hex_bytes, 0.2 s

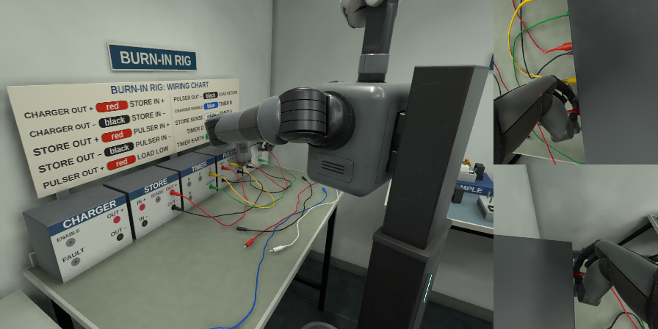R 85 402 1361, -36 93 4, 81 30 50, 0, tips 13 38 106, 25 56 109, 6 45 63, -14 43 57. L -20 399 1184, 6 65 76, -11 -75 65, 0, tips 12 -35 108, 24 -53 111, 6 -45 63, -14 -43 57. Base. Camera 495, 0 33 94, 100 0 0

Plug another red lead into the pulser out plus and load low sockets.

7AE83F7DE800800800FFF7B374B87080D8C189A8008008008008008007907E97DD800800800FFF7E28A687281372B89E80080F8387FE80F838807800807
